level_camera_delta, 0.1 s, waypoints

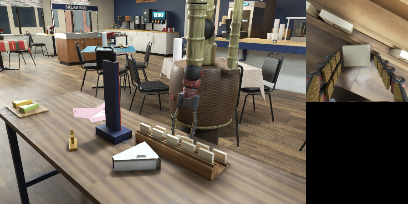R 141 477 974, -14 97 -21, -96 -8 27, 69. Base. Camera 511, 0 32 95, 100 -1 0

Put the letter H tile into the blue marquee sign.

R499506499500500500500 B500499500
